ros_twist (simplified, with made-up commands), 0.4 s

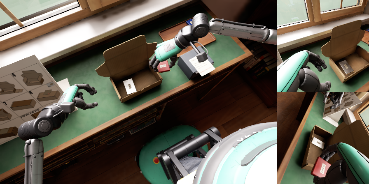R 441 -51 900, -1 -1 -100, 29 96 -1, 47, tips 16 15 124, 23 77 125, 6 77 125, -10 43 56, -22 42 51. L 428 265 945, -9 -52 -85, -99 17 0, 33, tips 15 -22 124, 24 -71 125, 6 -71 125, -10 -40 66, -21 -40 59. Base. Camera 176 175 1476, 34 -12 -93, -45 -89 -5

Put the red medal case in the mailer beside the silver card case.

right_twist: {linear: {x: 0.060, y: 0.171, z: -0.095}, angular: {x: 0.00, y: 0.00, z: 0.25}}
right_gripper: {position: 0.032}
right_thumb: {thumb_x: -0.003, thumb_y: 0.000, thumb_z: 0.000}
right_index: {index_x: 0.000, index_y: 0.000, index_z: 0.000}
right_middle: {middle_x: 0.000, middle_y: 0.000, middle_z: 0.000}
right_ring: {ring_x: 0.000, ring_y: 0.000, ring_z: 0.000}
right_little: {little_x: 0.000, little_y: 0.000, little_z: 0.000}
left_twist: {linear: {x: 0.000, y: 0.000, z: 0.000}, angular: {x: 0.00, y: 0.00, z: 0.00}}
left_gripper: {position: 0.033}
left_thumb: {thumb_x: 0.000, thumb_y: 0.000, thumb_z: 0.000}
left_index: {index_x: 0.000, index_y: 0.000, index_z: 0.000}
left_middle: {middle_x: 0.000, middle_y: 0.000, middle_z: 0.000}
left_ring: {ring_x: 0.000, ring_y: 0.000, ring_z: 0.000}
left_little: {little_x: 0.000, little_y: 0.000, little_z: 0.000}
cmd_vel: {linear: {x: 0.000, y: 0.000}, angular: {z: 0.000}}
